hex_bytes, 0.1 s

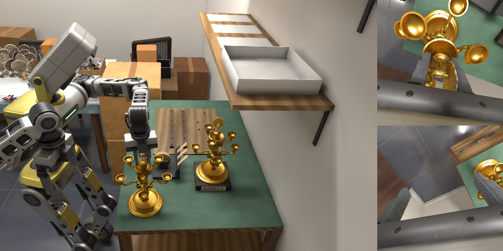R -341 618 582, 0 100 0, 21 0 98, 110. L -137 722 769, 1 100 1, 97 -2 26, 33. Base. Camera 966, 3 58 81, 100 -5 0

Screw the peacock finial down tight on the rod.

80080080080080080000080080B8007FE80080A6D0800800800
